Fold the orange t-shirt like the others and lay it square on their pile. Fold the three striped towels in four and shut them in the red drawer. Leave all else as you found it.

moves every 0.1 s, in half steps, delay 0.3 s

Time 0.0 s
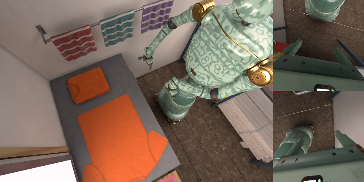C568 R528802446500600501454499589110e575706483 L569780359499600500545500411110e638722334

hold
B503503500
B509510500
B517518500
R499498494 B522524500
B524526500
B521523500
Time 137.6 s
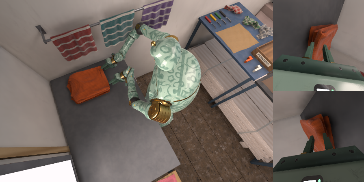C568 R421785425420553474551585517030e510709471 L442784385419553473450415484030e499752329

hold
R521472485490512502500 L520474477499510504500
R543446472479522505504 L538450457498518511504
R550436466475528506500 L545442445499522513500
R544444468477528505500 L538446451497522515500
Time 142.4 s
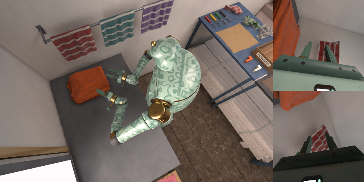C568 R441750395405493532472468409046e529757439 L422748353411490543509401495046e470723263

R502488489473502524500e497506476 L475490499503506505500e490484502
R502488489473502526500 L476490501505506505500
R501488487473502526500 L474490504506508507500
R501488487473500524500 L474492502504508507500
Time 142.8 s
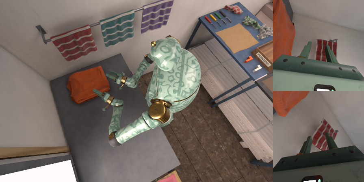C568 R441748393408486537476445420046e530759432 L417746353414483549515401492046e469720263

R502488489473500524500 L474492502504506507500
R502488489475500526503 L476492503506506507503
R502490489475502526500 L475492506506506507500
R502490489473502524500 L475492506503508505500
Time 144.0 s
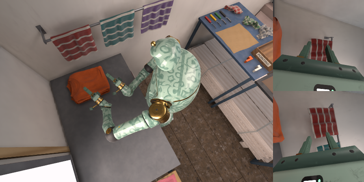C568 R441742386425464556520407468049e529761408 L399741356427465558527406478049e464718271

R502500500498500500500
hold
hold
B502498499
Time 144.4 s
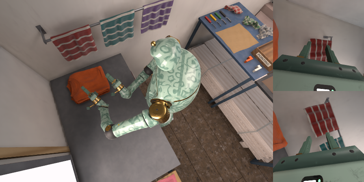C568 R441741385429463560529407476049e529760405 L396741357429463560528407477049e463718273

B505495498
B505495497
hold
B501499500
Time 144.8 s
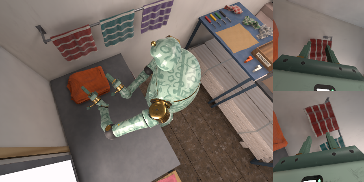C568 R441741386429463560528407476049e528760406 L396740358429463560528407476049e463718274

B501499500
B502498499
B503497498
B504496498
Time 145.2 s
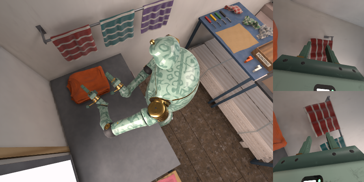C568 R440741387429463560528407476049e528760408 L395740360429463560528407476049e462718276

B504496498
B505496498
B505495498
B506494497
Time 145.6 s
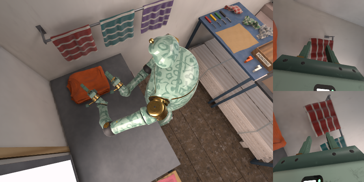C568 R439741390430463561528407476049e527760409 L394741363429463560528407476049e460718278

B506494497
B507494497
B507493497
B507492496
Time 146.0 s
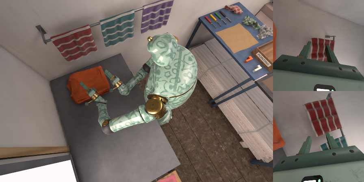C568 R437741394430463561528407476049e525760413 L392741367430463561528407476049e458718282

B507492496
B508493496
B508493496
B508493496
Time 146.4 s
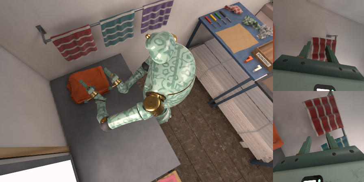C568 R436741399431463562528407475049e524760417 L390741373430463562527407476049e455718287

B508492497
B507492497
B507493496
B507494496
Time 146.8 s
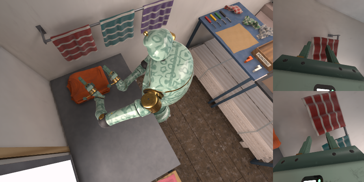C568 R433741404431463563527407475049e522760421 L388741378431463563527407475049e451718292

B507494497
B506494497
B505494497
B505495498
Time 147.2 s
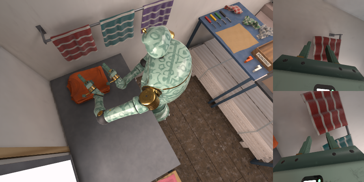C568 R432741409432463563527407475049e520760425 L386741384432463563527407475049e448718296

B505496498
B504496498
B503497499
B502498499
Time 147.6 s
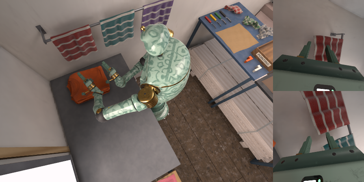C568 R431741412433463564527407475049e519760428 L384741388432463564527407475049e446718300

B501499499
B501499499
hold
hold
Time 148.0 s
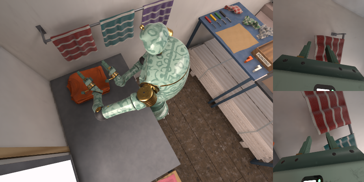C568 R430741414433463564527407474049e519760429 L384741389432463564527407475049e445718301

B501499500
hold
B502498499
B502498499
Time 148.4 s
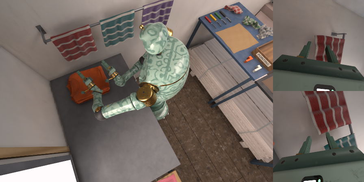C568 R430741414433463564527407474049e518760430 L384741390433463564527407475049e445718302

B503497499
B503497498
B503497498
B503497498
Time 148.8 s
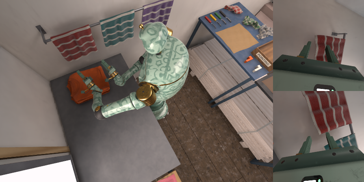C568 R429741416433463564527407474049e518760431 L383741392433463564527407475049e444718303

B504496499
B504496498
B504496498
B504496498
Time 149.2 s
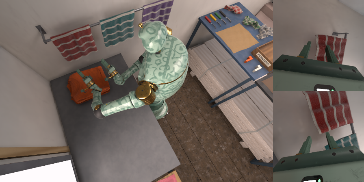C568 R429741418433463565527407474049e517760433 L382741394433463565526407475049e443718305

hold
hold
hold
hold
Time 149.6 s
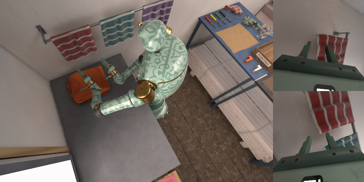C568 R428741420433463565527407474049e517760434 L382741395433463565526407475049e442718307

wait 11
R494494508501500502500 L493496511502500501500
R488490514503500503500 L486494523503500503500
R483490520503500503500 L483492528503500503500
R483490520503500503500 L483492528503500503500
R485488519503500503500 L483492526503502503500
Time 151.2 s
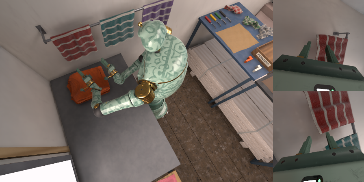C568 R427740421434462565527408474049e516760435 L380740397434462564527407473049e442719310

R483488520503502503500 L483492526503502503500
R483488520503502503500 L483490526503500503500
R483488520504500505500 L485490525504500505500
R484490522506500505500 L485490525504500505500
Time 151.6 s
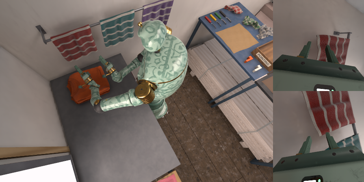C568 R424738425435459564530409471049e513759437 L377739403435459564529409471049e441720317

R484490522505500503500 L483490526505500503500
R482488524506500505500 L481490527506500505500
R481488527506500507500 L480490529506500507500
R482486524506500507500 L483488526506500507500
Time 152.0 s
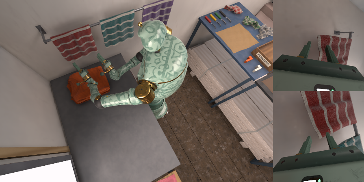C568 R420736430437455563532411468049e510757441 L373737409437455563532411468049e442722325

R486484517506500507500 L489484518506500507500
R494478508509500510500 L494478508509498508500
R500474500509500510500 L499476502511498509500
R502482499506500507500 L502482499
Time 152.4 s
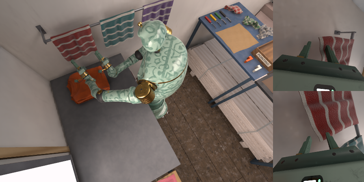C568 R416733435439449561536414464049e507755444 L369734414439449561536414464049e444724336

hold
L501498498501500502500
hold
hold
